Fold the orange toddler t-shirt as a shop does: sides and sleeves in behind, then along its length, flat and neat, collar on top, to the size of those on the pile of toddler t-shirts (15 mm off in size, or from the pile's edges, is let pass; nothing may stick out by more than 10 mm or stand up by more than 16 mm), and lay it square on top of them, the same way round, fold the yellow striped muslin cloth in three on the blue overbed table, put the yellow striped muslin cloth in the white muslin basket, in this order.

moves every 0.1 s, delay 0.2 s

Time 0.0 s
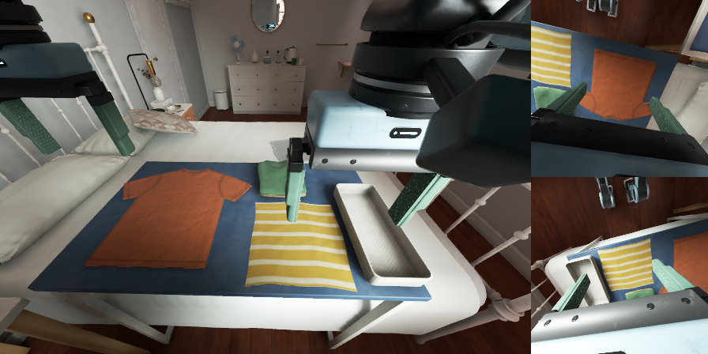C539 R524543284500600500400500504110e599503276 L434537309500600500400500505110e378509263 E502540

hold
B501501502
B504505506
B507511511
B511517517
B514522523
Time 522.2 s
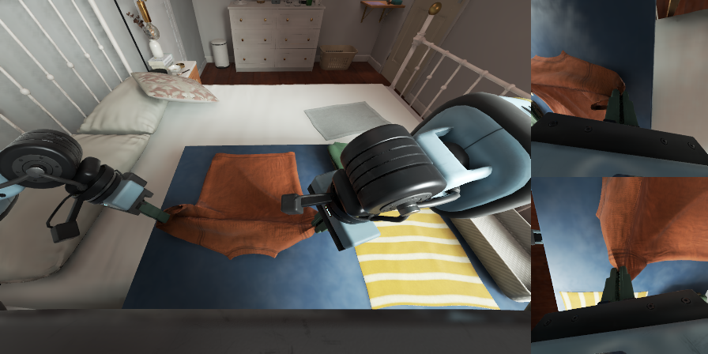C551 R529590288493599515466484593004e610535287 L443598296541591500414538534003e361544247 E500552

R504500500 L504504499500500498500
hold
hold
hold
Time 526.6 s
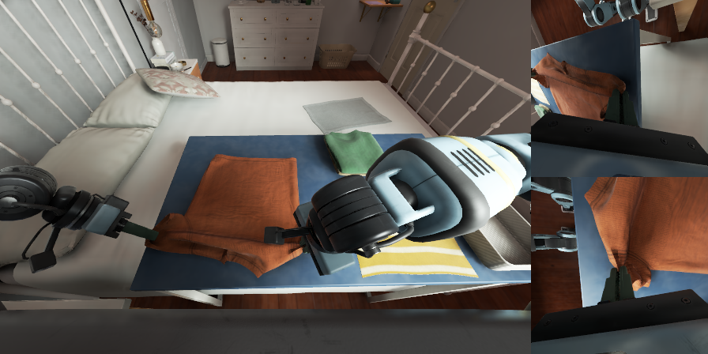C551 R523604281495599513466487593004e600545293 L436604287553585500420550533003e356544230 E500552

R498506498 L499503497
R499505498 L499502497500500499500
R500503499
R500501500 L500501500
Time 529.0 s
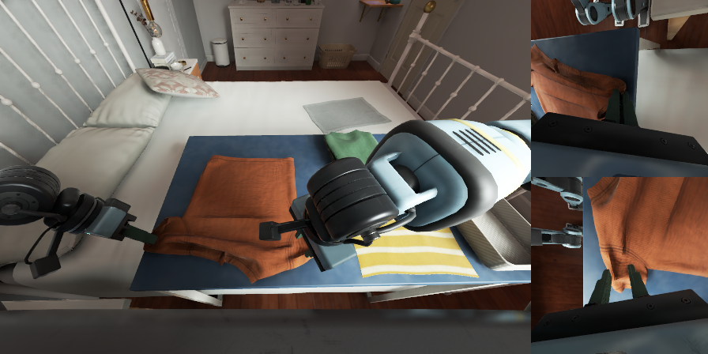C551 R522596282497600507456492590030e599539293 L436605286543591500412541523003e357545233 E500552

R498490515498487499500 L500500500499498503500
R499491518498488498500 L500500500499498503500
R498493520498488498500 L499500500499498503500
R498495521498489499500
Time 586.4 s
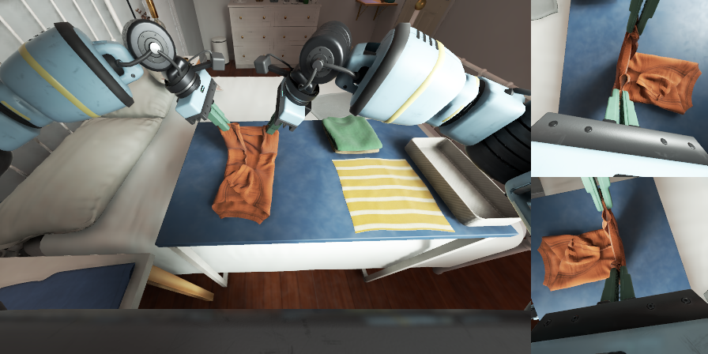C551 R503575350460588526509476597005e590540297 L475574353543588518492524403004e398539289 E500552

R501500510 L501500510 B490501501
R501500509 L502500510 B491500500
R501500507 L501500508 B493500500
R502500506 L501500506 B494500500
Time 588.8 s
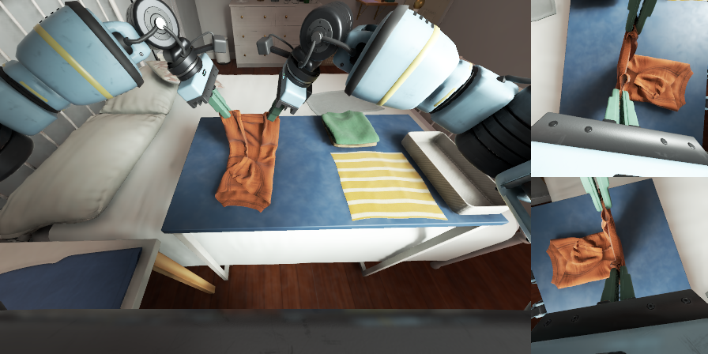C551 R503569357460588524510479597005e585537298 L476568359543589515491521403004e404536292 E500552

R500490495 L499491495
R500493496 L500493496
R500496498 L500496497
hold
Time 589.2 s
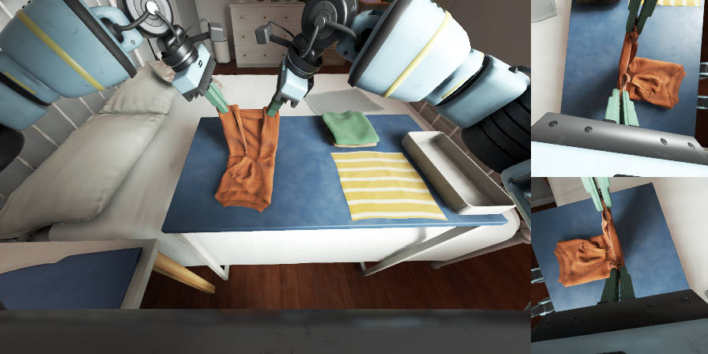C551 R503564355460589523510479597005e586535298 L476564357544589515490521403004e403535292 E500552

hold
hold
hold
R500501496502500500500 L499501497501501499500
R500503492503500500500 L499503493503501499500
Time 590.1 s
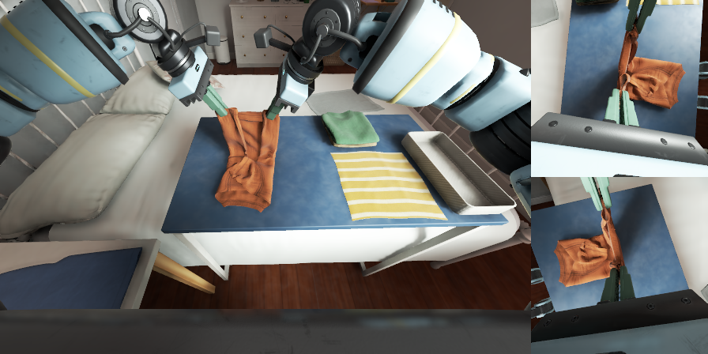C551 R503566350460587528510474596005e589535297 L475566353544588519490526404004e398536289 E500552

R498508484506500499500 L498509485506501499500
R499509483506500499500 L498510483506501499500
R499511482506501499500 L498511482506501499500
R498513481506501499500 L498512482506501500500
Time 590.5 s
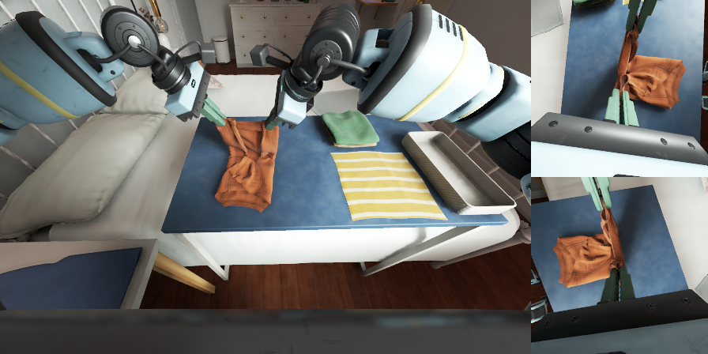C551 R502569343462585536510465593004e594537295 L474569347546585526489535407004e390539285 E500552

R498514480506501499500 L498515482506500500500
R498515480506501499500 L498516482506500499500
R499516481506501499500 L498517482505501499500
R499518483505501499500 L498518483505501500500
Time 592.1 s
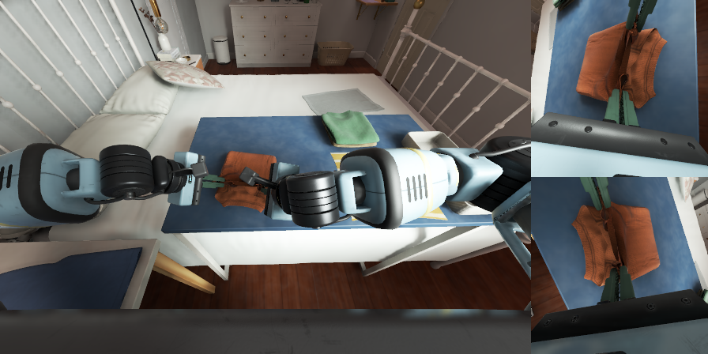C551 R500599317467573559513441580004e595555294 L472599322550573546488559420004e373556266 E500552

R500507498 L500507498
R500502499
hold
hold
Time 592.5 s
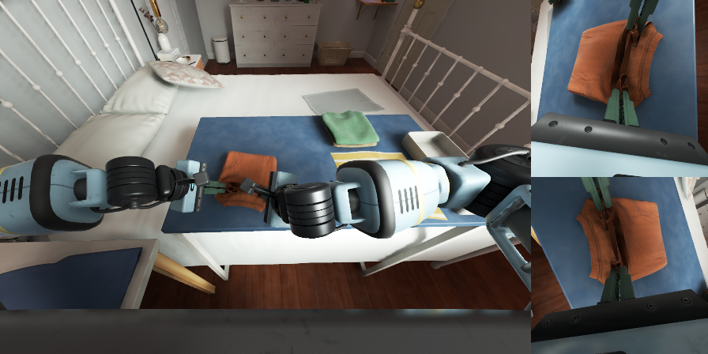C551 R500602316467573559513441580004e594557294 L472602321551573546488559420004e373557266 E500552

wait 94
R500500500500500500516 L500500500500500500516
R500499500499500500500 L500498500
R500497499498500501500e501493501 L500497500498500501500
R500496499498500501500e501493501 L500497499497500501500
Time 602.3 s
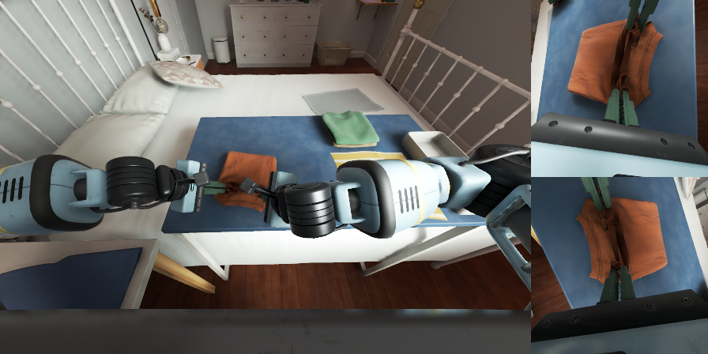C551 R500602316467574559512441580019e594557294 L472602321550573546488559420016e373557266 E500552

R500497498498500500500 L500497498497501501500
R499499497497500500500 L499498496497501501500
R499499496496500501500 L499499495497500500500
R499500494496500501500 L499500493496500500500e499494500
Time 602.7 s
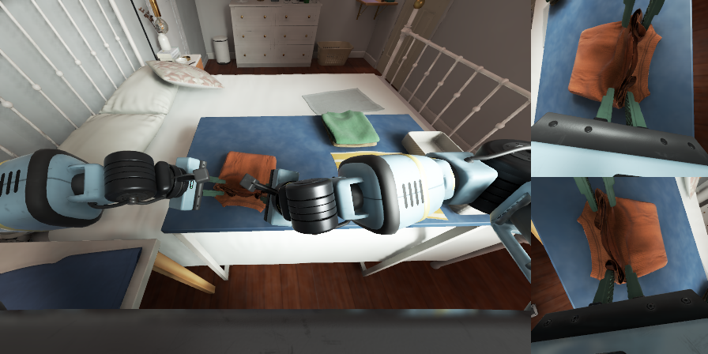C551 R500601315466575557513444582020e595554294 L472601320550576543486555418020e373556267 E500552

R499500491496500501500 L499500492496500501500
R498501489495500501500 L499500491496500501500
R498501489495500501500 L498501489495500501500
R498501489495500501500 L498501489494500501500
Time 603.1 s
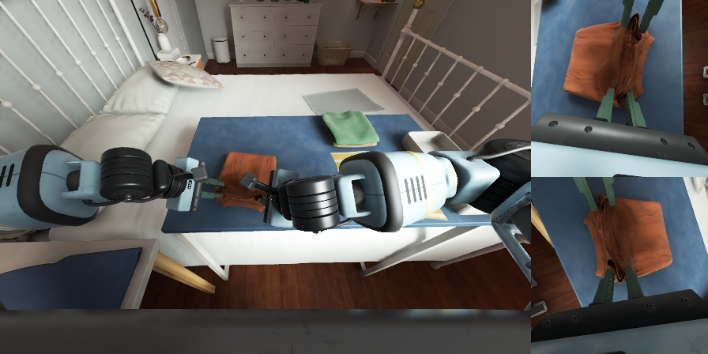C551 R499601312465578552514450585020e595555294 L471601317549578538486551415020e373554267 E500552

R498501489494500501500 L498500489494500501500
R498500489494500501500 L498500489494500501500
R498499489494500501500 L498499488494500501500
R498498488493499501500 L498498488493500501500
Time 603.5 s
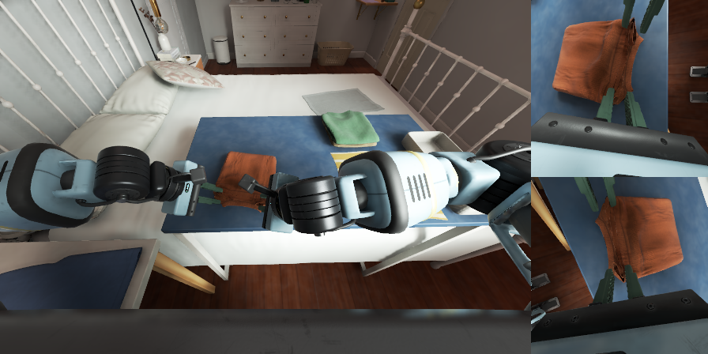C551 R499601308464582545515457589020e594555294 L470601312548582532485543411020e372553266 E500552

R498496489493499501500 L499496489493500501500
R499493493492500501500 L499493493493500501500
R499491497492500501500 L500491496492500501500
R500489500492500502500 L500488499492500501500
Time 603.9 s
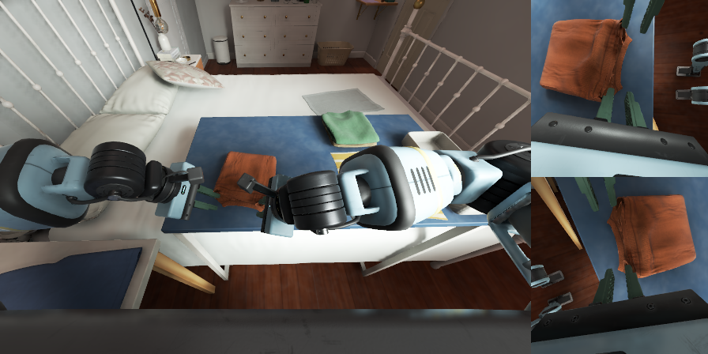C551 R498600303463585536514467593020e595554294 L470600307546585523485533407020e372551267 E500552

R500486501493500502500 L501486501492500501500
R500484502493500501500e503487501 L501484502493500501500
R501484502494500501500 L501484502494500501500
R501490502 L500490502
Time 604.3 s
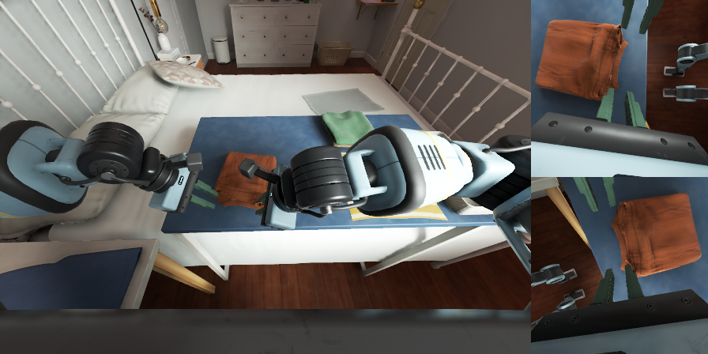C551 R498594303461588526515478596020e596551294 L470594307545588513485522404020e374548270 E500552

R500497501499500500500
L500500500
hold
R500500500500500500525 L500500501499500500525
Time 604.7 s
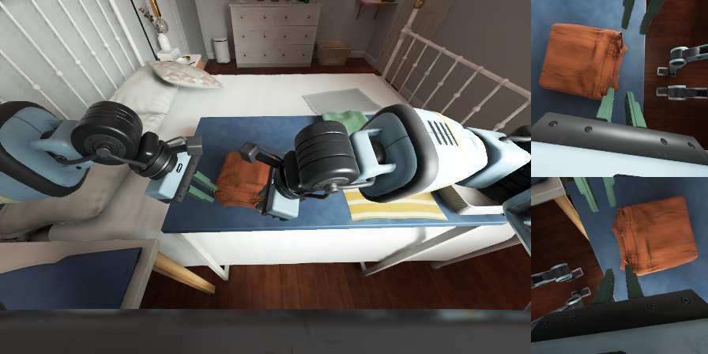C551 R498591303461589523516482597020e596549294 L470591308544589510485518403020e375547271 E500552

R501500503499500500500 L501500504e501496502
R502499508 L501500507499500501500
R503499511498500501500 L502500510498500501500
R503500512497499501500 L502500512497500500500
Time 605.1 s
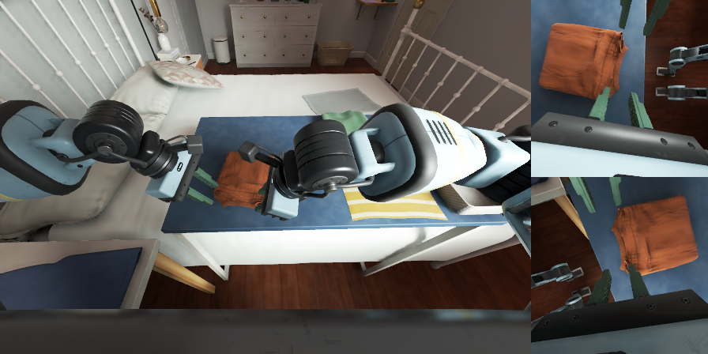C551 R498591304461589522515483597045e597549294 L470591309544589509485517403045e376546272 E500552

R503500514497499500500 L503500514497500500500
R503499516497500500500 L503500515497500500500
R503499517497500500500 L503499516497500501500
R503500517497500501500 L503499517496499501500
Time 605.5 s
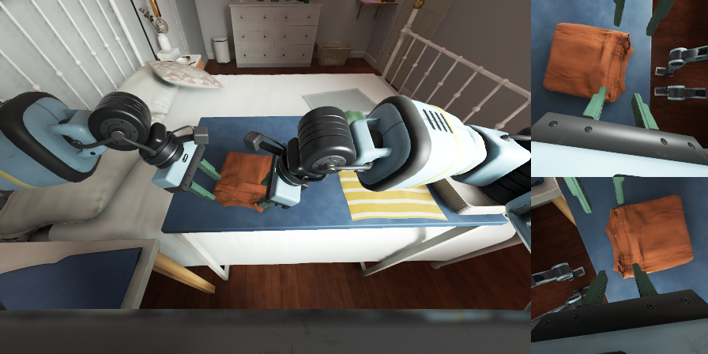C551 R499591310460590518515487598045e598549293 L471591315544590505484513402045e380547276 E500552

R503500518497499501500 L504499518496499500500
R504501519496499501500 L503501518497500500500
R503503519496500500500 L503504519497500501500
R503506520497500500500 L504506520496499501500
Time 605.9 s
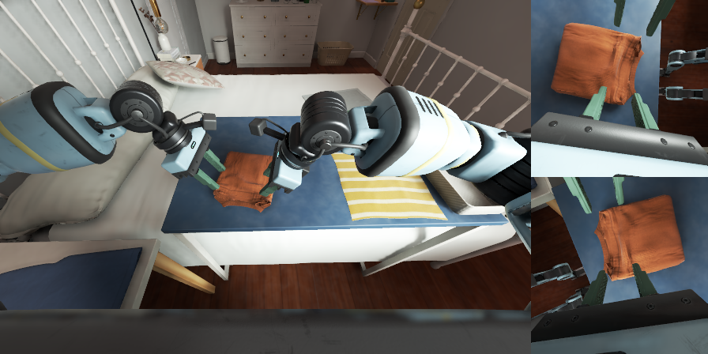C551 R501591318459590513514492599045e598550293 L472591322543590500485507401045e385547280 E500552

R503510519497499501500 L503510519497499500500
R504513517497500501500 L503513516497500500500
R502513511497500500500 L502514511
R501513506498500500500 L501513506498499501500
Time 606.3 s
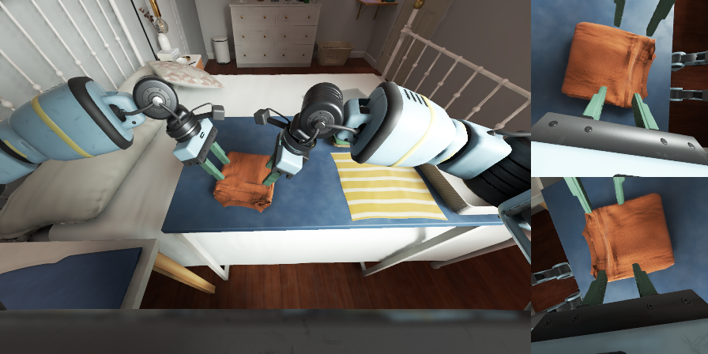C551 R502594326458591508514498599045e596552294 L474594330542591496486502401045e391549285 E500552

R501514502 L500513502
R500514501 L500514500500500500500
R500513501 L500513500
R500511500 L500511501
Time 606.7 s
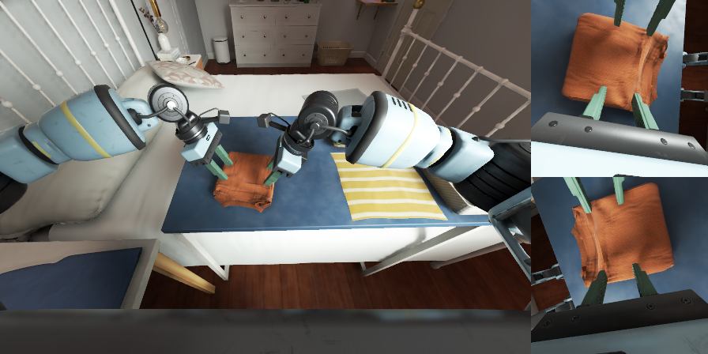C551 R503600329458591506514500599045e595555293 L474600333541591493486499401045e393552286 E500552

R500507499 L500506500
hold
R500500500
hold
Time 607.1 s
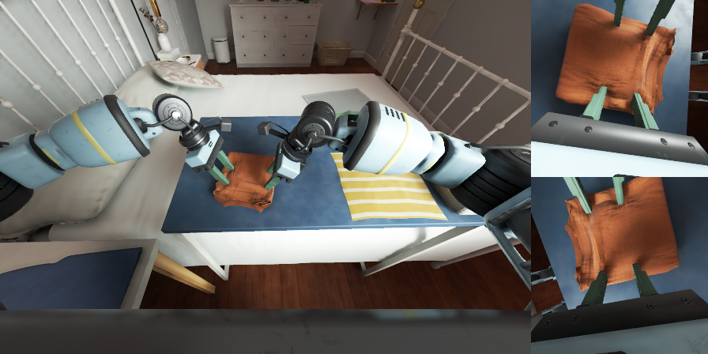C551 R502604329458591506514500599045e595557293 L474604333542591494486500401045e393553285 E500552

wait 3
L500501500
hold
R500501500
R499501500 L501501500
R499502500 L501502500
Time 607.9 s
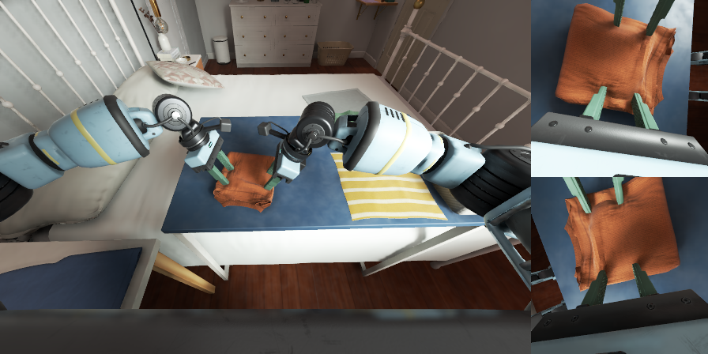C551 R502604329458591506514500599045e595557293 L474604333542591494486500401045e393553285 E500552

hold
R499502500 L500501500
hold
L500501500
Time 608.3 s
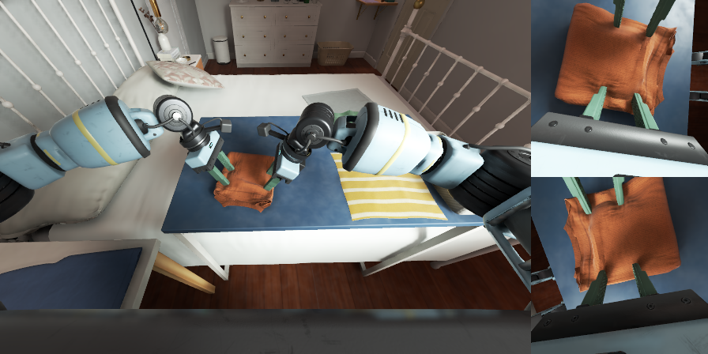C551 R502604329458591506514500599045e595557293 L474604333542591494486500401045e393553286 E500552

R500501500
L501501500
R500501500
hold
hold
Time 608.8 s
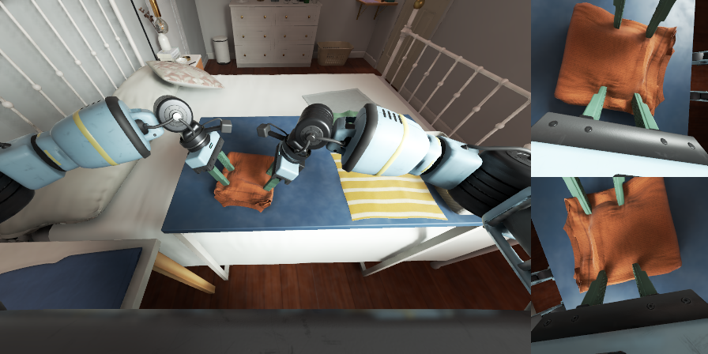C551 R502605329458591506514500599045e595558293 L475605333542591494486500401045e393553286 E500552

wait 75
R500501500 L500501500
R499502500
hold
R500502500 L500501500
hold
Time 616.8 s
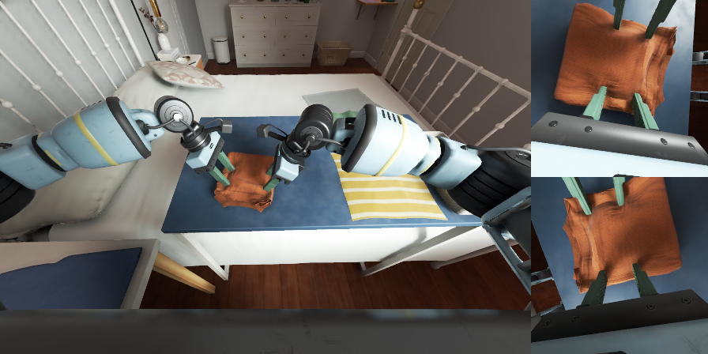C551 R502605329458591506514500599045e595558293 L475605333542591494486500401045e393553286 E500552

R500502500 L500501500
hold
L500501500
R500501500
L500501500
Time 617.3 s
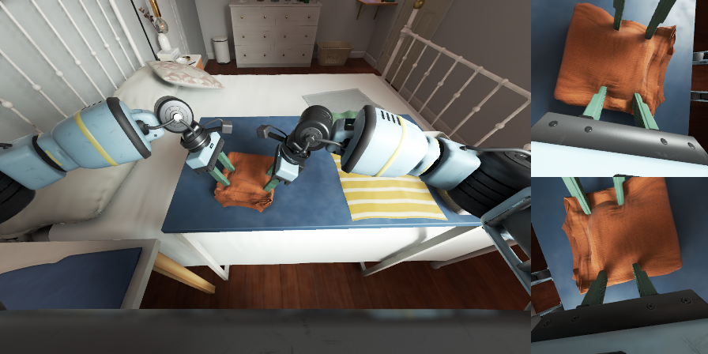C551 R502606329458591506514500599045e595558293 L475605333542591494486500401045e393554286 E500552

hold
R500502500 L500502500
L500501500
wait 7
R501501499 L501501498
R502501498500499500500 L502501497
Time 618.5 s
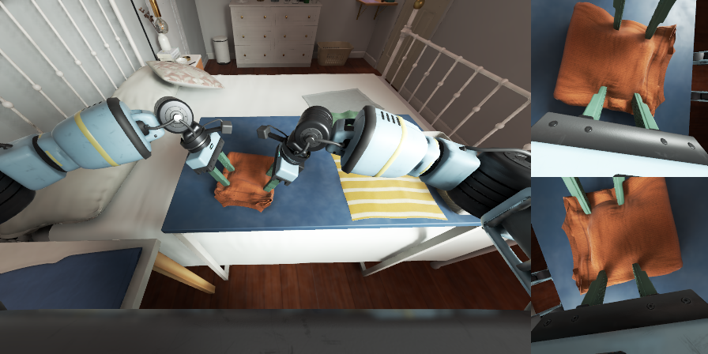C551 R502606329458591506514500599045e595558293 L475605333542591494486500401045e393554286 E500552

R503501497 L503501496500499500500
R504501496 L504501495
R505501496500499500500 L505501494500499500500
R506501495 L505501494
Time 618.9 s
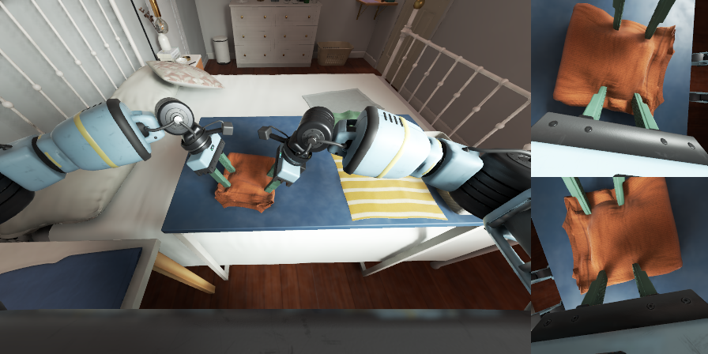C551 R503606328458591506513500599045e596558292 L476605331542591494487500401045e393554285 E500552

R506501494500499500500 L505501494499499500500
R505501494500499500500 L506501493499499500500
R506501494500498500500 L507501492500499500500
R507501494 L507501492500498500500
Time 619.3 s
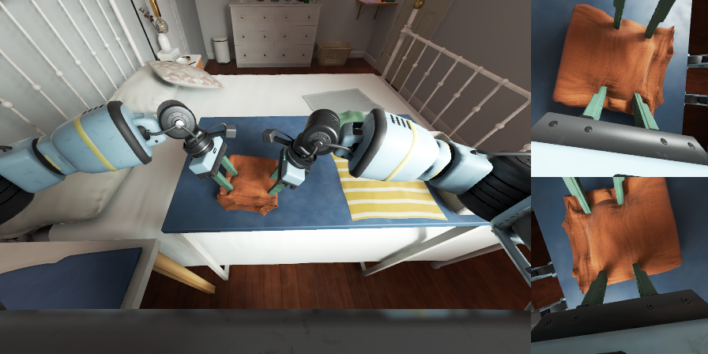C551 R505606325458590505511500599045e599559291 L478605328542591495488499401045e393554285 E500552

R507501493 L507501492
R507501493500499499500 L507501492500499500500
R507501493500498499500 L507501491500498500500
R507501492499498500500 L507501490
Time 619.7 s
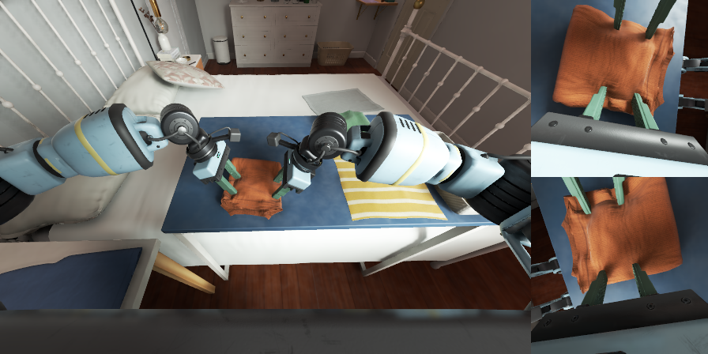C551 R509606322458591504509500600045e602559289 L481605325542591496491500400045e393554285 E500552

R508501492499498500500 L507501490500499500500
R508501492500498500500 L508501491500499500500
R508501492500498500500 L508501491499498500500
R508501492 L508501490499498500500
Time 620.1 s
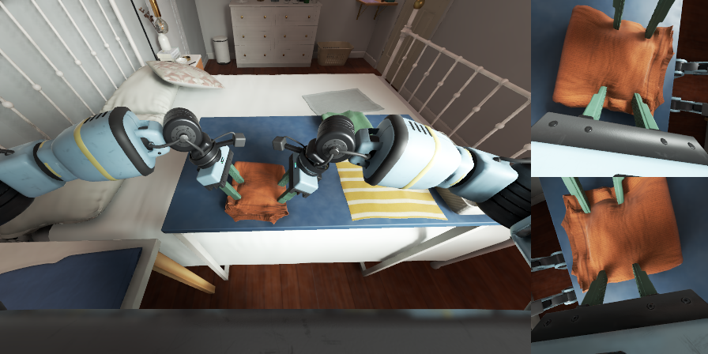C551 R512606319458591503506500600045e606559287 L484605321542591497493500400045e393554285 E500552

R507501492500499500500 L508501490500498500500
R507502492500498500500 L508501491
R507502493500498500500 L507501491500499500500
R507502493500498500500 L507501491500498500500
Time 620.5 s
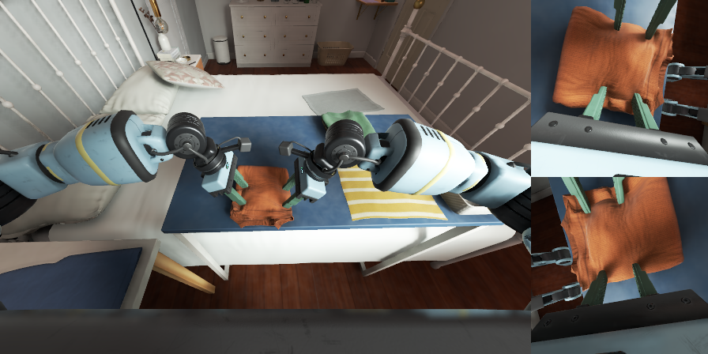C551 R515607315458591502504500600045e610559285 L488605317542591498496500400045e394555286 E500552

R507502493 L507501492
R507501493500499500500 L507501492499499500500
R506501494500499500500 L506501492499499500500
R506501494500498500500 L506501493500499500500
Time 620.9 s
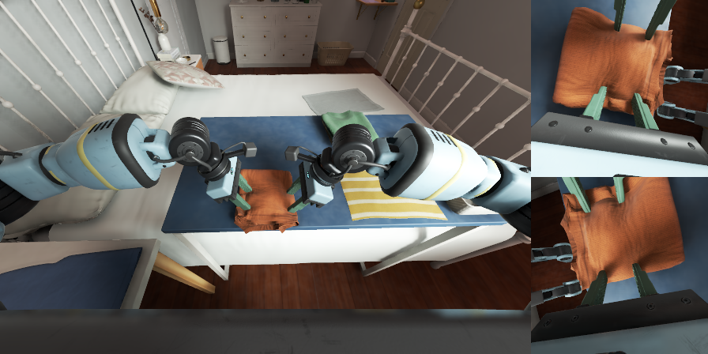C551 R518607312457590501502500600045e613559283 L490605313542591499498500400045e395555286 E500552

R505501494 L506501493500499500500
R505502495500499499500 L506501494500499500500
R505502496 L505501495
R505501496500499500500 L504501495500499500500
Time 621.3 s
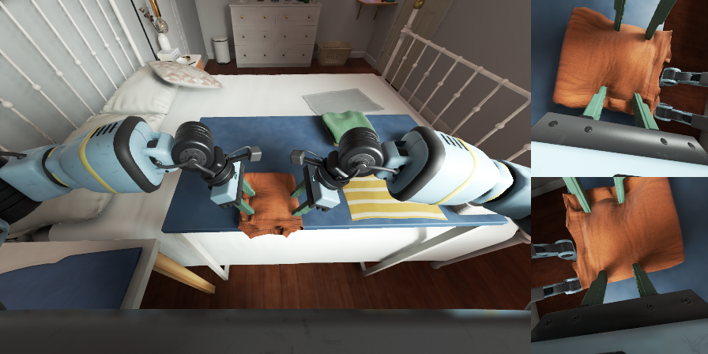C551 R520607310458591500500500600045e615559281 L493605310542591500499500400045e396555287 E500552

R504501496 L503501495
R503502497 L503501496
hold
hold
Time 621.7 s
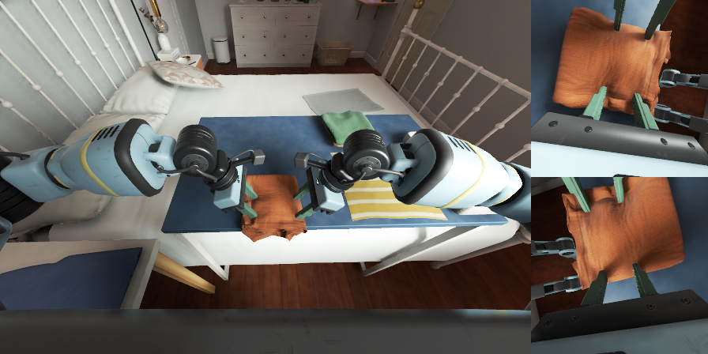C551 R522607308457590500499500600045e617559280 L494605308542591500500500400045e396555287 E500552

R500501499
hold
hold
hold
hold
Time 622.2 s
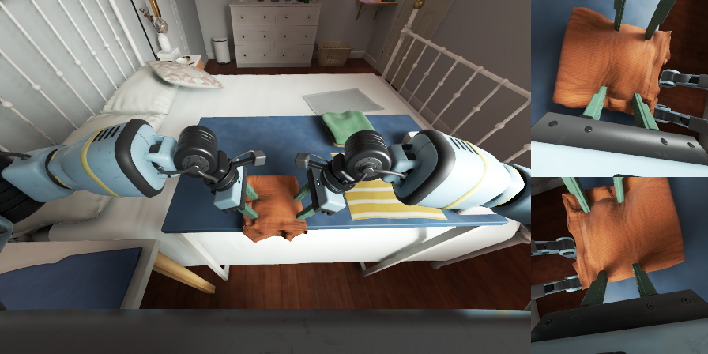C551 R522607308457590500499500600045e617559279 L494605308542591500500500400045e397555287 E500552

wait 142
R500497500 L500496500
R500492500 L500492500
R500487500500499500500 L500488501
R500484501 L499486501
R501483500502500500500 L499485500503499500500
R501484499505500499500 L499486499505499500500
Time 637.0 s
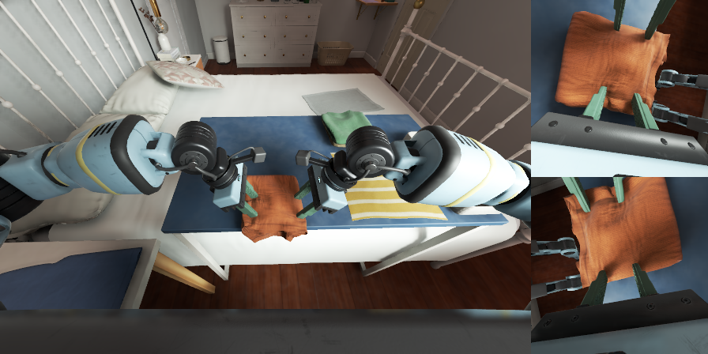C551 R522603308457590500499500600045e617557280 L494601308542591500500500400045e396553288 E500552

R502485499507500499500 L498487498507500500500
R502486498507500500500 L497488498507500500500
R502488497506500500500 L498489498506500500500
R502490497506500500500 L498491497506500500500
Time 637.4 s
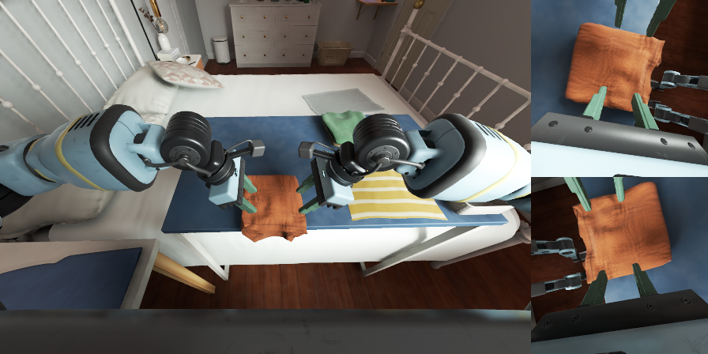C551 R523596308458591507499492600045e619554279 L494596307542590508501508400045e395550287 E500552

R502492497505500500500 L498494498505500501500
R502494497504500500500 L498496498504499501500
L499498499502500500500
hold
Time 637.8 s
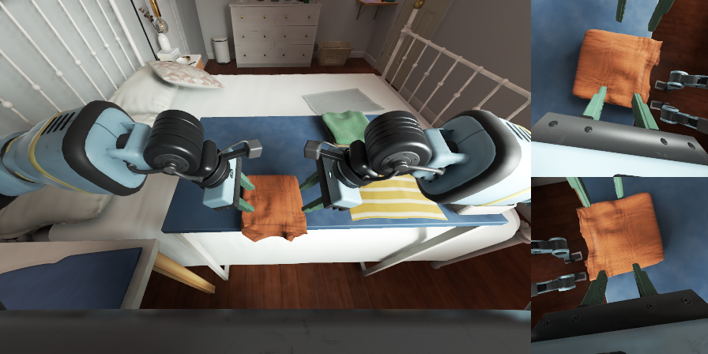C551 R524592306458590514499484599045e621552278 L493592306542590515501516401045e393548287 E500552

hold
hold
B499500500
B491497500
